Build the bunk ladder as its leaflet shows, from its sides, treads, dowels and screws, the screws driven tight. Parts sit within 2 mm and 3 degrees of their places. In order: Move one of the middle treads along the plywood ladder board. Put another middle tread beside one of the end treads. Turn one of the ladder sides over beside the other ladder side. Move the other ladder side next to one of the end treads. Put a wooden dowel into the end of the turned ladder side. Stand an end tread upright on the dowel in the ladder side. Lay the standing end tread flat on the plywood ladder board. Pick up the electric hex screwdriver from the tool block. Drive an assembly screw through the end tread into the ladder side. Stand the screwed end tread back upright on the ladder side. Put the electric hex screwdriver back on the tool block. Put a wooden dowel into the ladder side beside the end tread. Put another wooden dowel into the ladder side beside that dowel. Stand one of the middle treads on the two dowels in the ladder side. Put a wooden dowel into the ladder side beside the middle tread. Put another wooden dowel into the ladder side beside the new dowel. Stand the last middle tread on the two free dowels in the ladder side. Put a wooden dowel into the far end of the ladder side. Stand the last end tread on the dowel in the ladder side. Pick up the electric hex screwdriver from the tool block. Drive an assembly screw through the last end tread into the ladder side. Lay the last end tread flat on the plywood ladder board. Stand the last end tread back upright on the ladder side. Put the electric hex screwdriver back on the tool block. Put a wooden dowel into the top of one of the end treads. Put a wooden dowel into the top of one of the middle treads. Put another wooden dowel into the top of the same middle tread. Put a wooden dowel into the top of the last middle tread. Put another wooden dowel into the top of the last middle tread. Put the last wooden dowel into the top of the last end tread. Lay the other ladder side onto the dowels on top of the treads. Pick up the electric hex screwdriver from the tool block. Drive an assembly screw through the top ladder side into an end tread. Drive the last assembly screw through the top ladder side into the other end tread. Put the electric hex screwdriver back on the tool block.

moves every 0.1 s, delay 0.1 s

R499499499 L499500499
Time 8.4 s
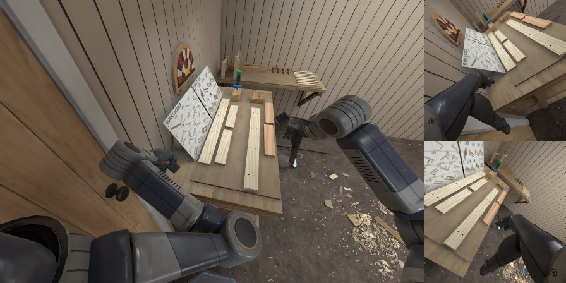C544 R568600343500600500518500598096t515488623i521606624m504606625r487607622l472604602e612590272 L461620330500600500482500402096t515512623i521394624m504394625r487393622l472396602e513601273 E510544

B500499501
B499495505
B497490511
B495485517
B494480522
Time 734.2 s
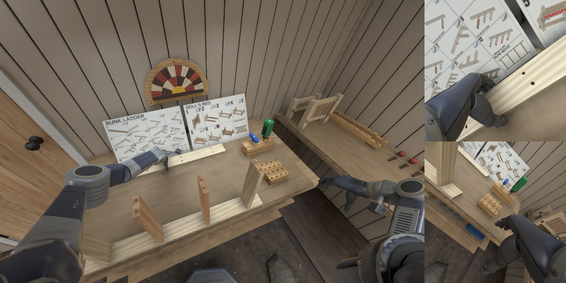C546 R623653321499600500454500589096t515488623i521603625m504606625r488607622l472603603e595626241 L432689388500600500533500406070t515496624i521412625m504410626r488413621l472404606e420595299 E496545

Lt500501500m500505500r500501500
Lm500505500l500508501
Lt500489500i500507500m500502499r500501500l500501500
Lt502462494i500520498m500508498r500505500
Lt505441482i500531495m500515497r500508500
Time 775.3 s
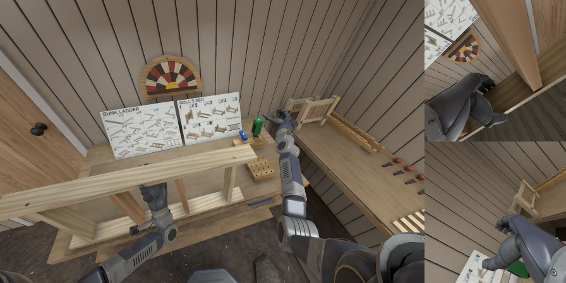C546 R576615412452500588588500548080t515499624i521594625m504595625r487595622l472595607e562630280 L445612317497400500530500405063t516491625i521413625m504413625r487414621l473420609e413630240 E496545

L498499501 B498496502
R498500500 L499499501 B499497501
hold
hold
L501499499
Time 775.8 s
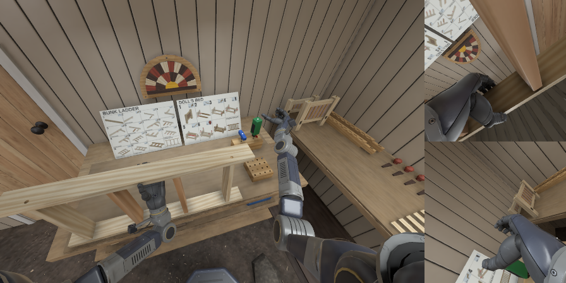C546 R575615412453500588588500547080t515499624i521594625m504595625r487595622l472595607e559630280 L443612318497400500530500405063t516491625i521413625m504413625r487414621l473420609e412630241 E496545

hold
Lt504438474m501521496r501509500
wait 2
L500498499
R500499499
Re498503502 Le499503500
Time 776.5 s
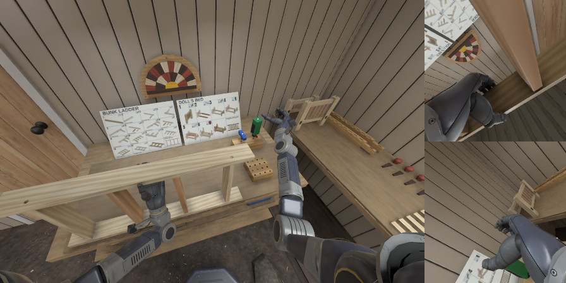C546 R575615412453500588588500547080t515499624i521594625m504595625r487595622l472595607e559630280 L443612318498400500529499404063t516491625i521413625m504413625r488414622l473420609e412630241 E496545

Re496505503 Le498505500
Re495507504 L500497499e496507499
Re494508505 Le496508499
R500498499e493510505 Le495510499
Re493511506 Le495511499
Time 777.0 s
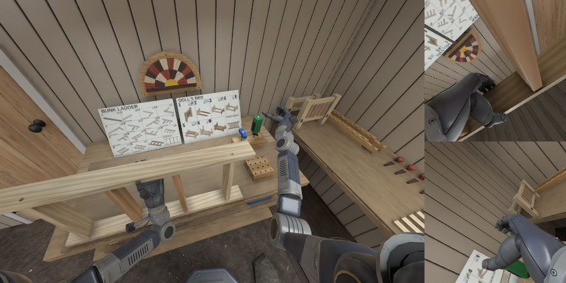C546 R575610412453500588588500547080t515499624i521594625m504595625r487595622l472595607e556629281 L443607318497400500529499404063t516491625i521413625m504413625r488414622l473420609e410629240 E496545

Re493512506 Le494512499
Re494513507 Le494514499
Re494514508 Le494515499
Re494515508 Le494516499
R500498499e494515509 Le495517499
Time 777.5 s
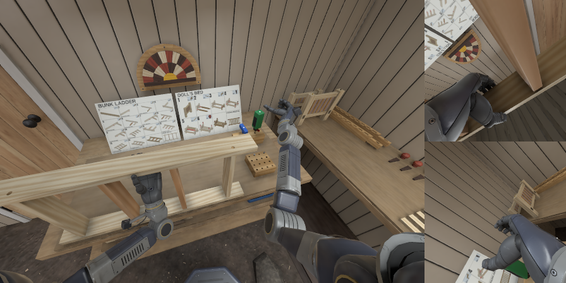C546 R575600412453500588588500547080t515499624i521594625m504595625r487595622l472595607e553627285 L443598318498400500529499404063t516491625i521413625m504413625r488414622l473420609e407627239 E496545

Re495515509 Le495518499
Re496515509 Le496518500
Re496514509 Le496518500
Re496514509 Le497518500
Re497514509 Le498519500
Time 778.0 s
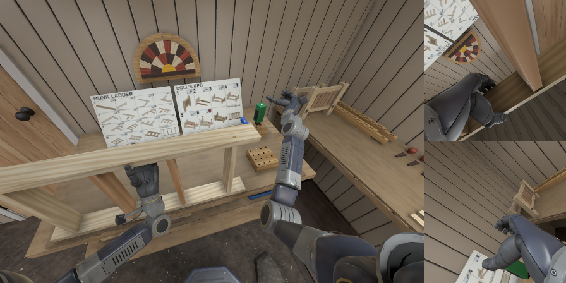C546 R575589412453500588588500547080t515499624i521594625m504595625r487595622l472595607e551624289 L443586318498400500529499404063t516491625i521413625m504413625r488414622l473420609e404625239 E496545

Re498513509 Le498519500
Re498513509 Le498519500
Re498512509 Le499520501
Re498512509 Le500520501
Re498512509 Le500520501
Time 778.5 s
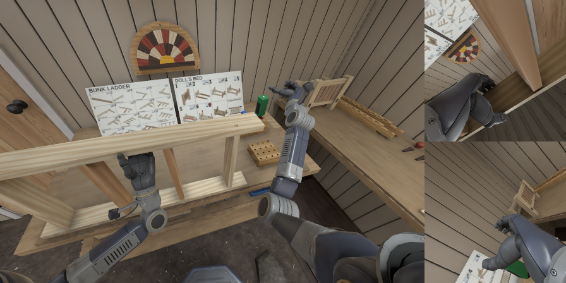C546 R575578412453500588588500547080t515499624i521594625m504595625r487595622l472595607e549620294 L443575318497400500529499404063t516491625i521413625m504413625r488414622l473420609e403624238 E496545

Re498512509 Le500521502
Re499510509 Le501520502
Re499508507 Le501516502
R501500498e500506505 L501498498e502513502
Re500505504 Le502510502
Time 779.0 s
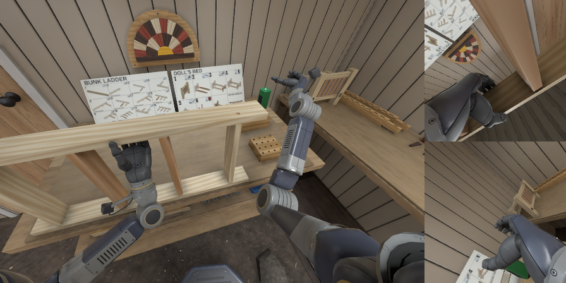C546 R576568412453500588588500547080t515499624i521594625m504595625r487595622l472595607e549616298 L443565317498400500529499404063t516491625i521413625m504413625r488414622l473420609e403624239 E496545

Re500504504 Le501508502
hold
R500500499
hold
hold
hold
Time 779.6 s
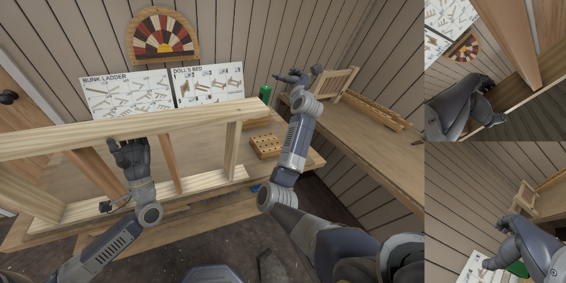C546 R575567412453500588588500547080t515499624i521594625m504595625r487595622l472595607e549616299 L443564317498400500529499404063t516491625i521413625m504413625r488414622l473420609e403624239 E496545

R501505499
R501512499
R501522499
R501530498
R501537498
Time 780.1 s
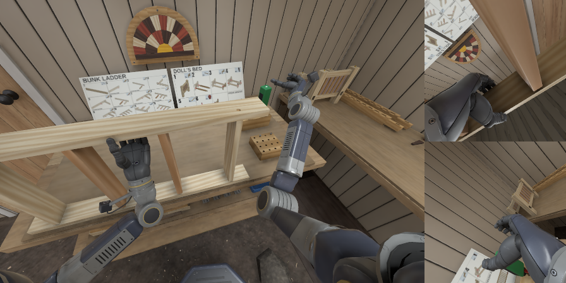C546 R576576412453500588588500547080t515499624i521594625m504595625r487595622l472595607e549620295 L443564318498400500529499404063t516491625i521413625m504413625r488414622l473420609e403624239 E496545

R500539499
R500538500
R500535501
R498527504
R496518508
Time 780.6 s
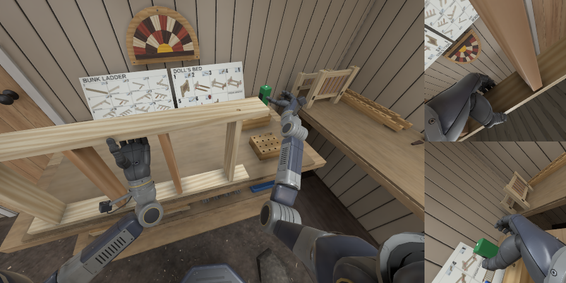C546 R575595413453500588588500547080t515499624i521594625m504595625r487595622l472595607e551625288 L443564318498400500529499404063t516491625i521413625m504413625r488414622l473420609e403624239 E496545

R495508508
R496501506
hold
R500499500
hold
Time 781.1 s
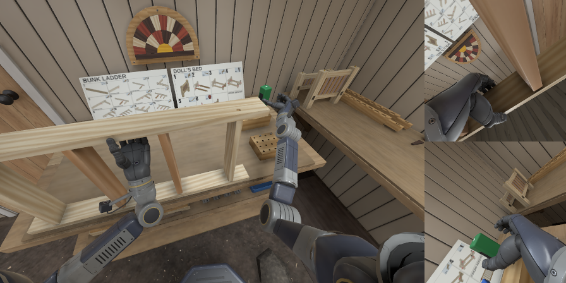C546 R573597416453500588588500547080t515499624i521594625m504595625r487595622l472595607e551624289 L443564318498400500529499404063t516491625i521413625m504413625r488414622l473420609e403624239 E496545

hold
hold
hold
R501499499
R502499499
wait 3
R498499502500501501500
R496499506
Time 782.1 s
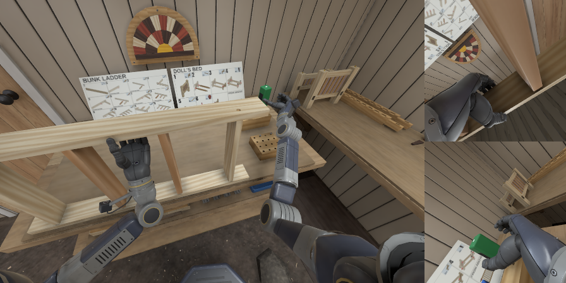C546 R574597417453500588588500547080t515499624i521594625m504595625r487595622l472595607e550624290 L443564318498400500529499404063t516491625i521413625m504413625r488414622l473420609e403624239 E496545

R491499511500502500500 L500498499
R489499515500503500500
R487499519500503500500
R489499520
R490499519
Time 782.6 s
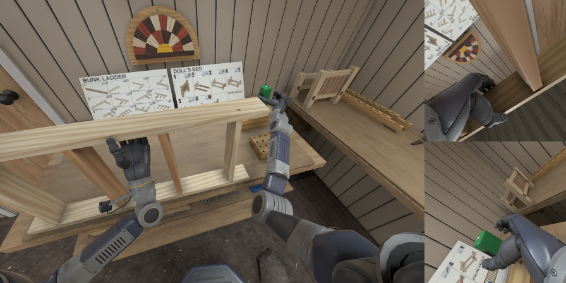C546 R568597425456500590590500544080t515499624i521594625m504595625r487595622l472595607e543617297 L443564318498400500529499404063t516491625i521413625m504413625r488414622l473420609e403624239 E496545

R491499518
R491499518
R492499517
R494499512
R497499506
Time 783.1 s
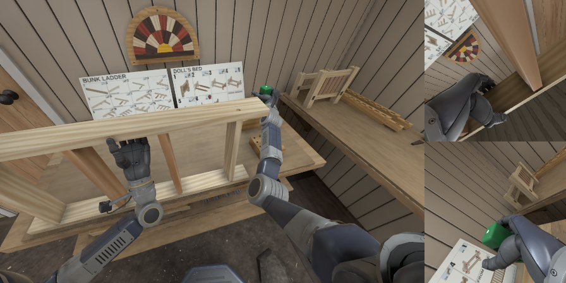C546 R563597436457500590590500543080t515499624i521594625m504595625r487595622l472595607e541608304 L443564317498400500529499404063t516491625i521413625m504413625r488414622l473420609e403624239 E496545

R499499502
hold
hold
Rt500505500i500494500m500496500r500496500l500499500
Rt500506500i500493500m500495500r500495500
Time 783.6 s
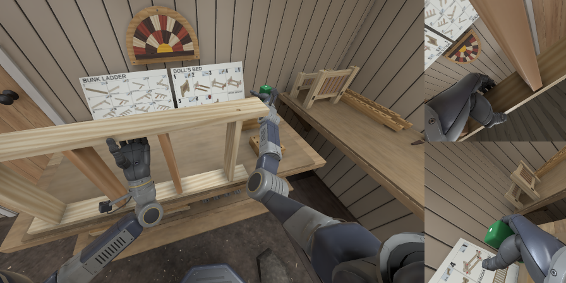C546 R563597437457500590590500543076t515501624i521591625m504593625r487593622l473593608e541607305 L443564317498400500529499404063t516491625i521413625m504413625r488414622l473420609e403624239 E496545

Rt500506500i500493500m500495500
Rt500506500i500494500m500495500r500495500 Lt503438474r500508500
Rt500506500i500493500m500495500r500495500
Rt500505500i500494500m500495500r500495500l499504499
Rt500505500i500494500m500495500r500495500
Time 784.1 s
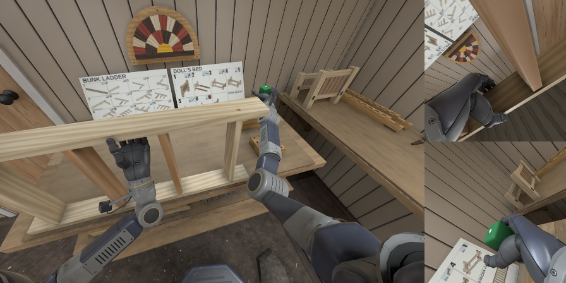C546 R563597437457500590590500543060t515509624i521582625m504586625r487586622l473591608e541607305 L443564317498400500529499404063t515491624i521413625m504413625r488413622l473420609e403624239 E496545

Rt500505500i500495500m500495500r500495500
Ri500495500m500495500r500495500
Rt500504500i500495500m500495500r500495500l500502499
Rt500504500i500496500m500495500r500495500
Ri500496500m500495500r500495500
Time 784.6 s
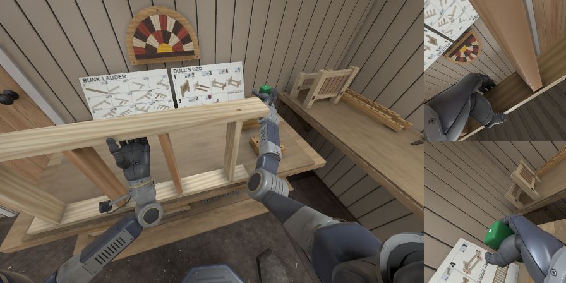C546 R563597437457500590590500543046t515515624i521574625m504578625r487579622l472596607e541607305 L443564317498400500529499404063t515491624i521413625m504413625r488413622l473420609e403624239 E496545

Rt500503500i500496500m500495500r500495500
Rt500503500i500496500m500495500r500495500
Rt500503500i500496500m500495500r500495500
Rt500503500i500496500m500495500r500495500
Rt500503500i500496500m500495500r500495500
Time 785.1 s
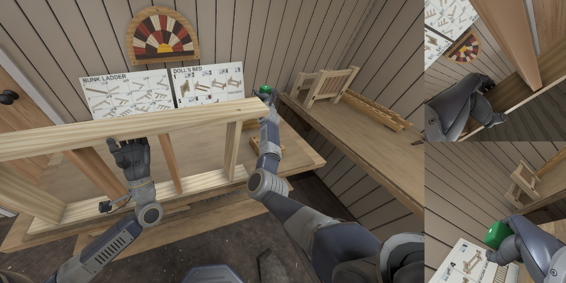C546 R563597437457500590590500543035t515520624i521568625m504571625r487571622l472596606e541607305 L443564317498400500529499404063t515491624i521413625m504413625r488413622l473420609e403624239 E496545

Rt500503500i500496500m500495500r500495500
Rt500503500i500496500m500495500r500495500
Rt500503500i500496500m500495500r500495500
Rt500503500i500496500m500495500r500495500
Rt500504500i500496500m500495500r500495500
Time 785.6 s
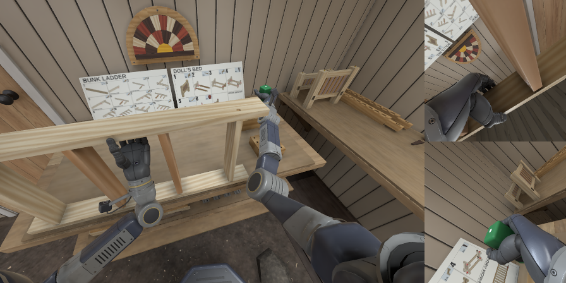C546 R563597437457500590590500543023t515524624i521562625m504562625r488563622l472596606e541607305 L443564317498400500529499404063t515491624i521413625m504413625r488413622l473420609e403624239 E496545

Ri500496500m500495500r500495500
Rt499504500i500496500m500495500r500495500
Rt499504500i500496500m500495500r500495500
Rt500499500i500501500m500495500r500494500
Rm500495500r500494500
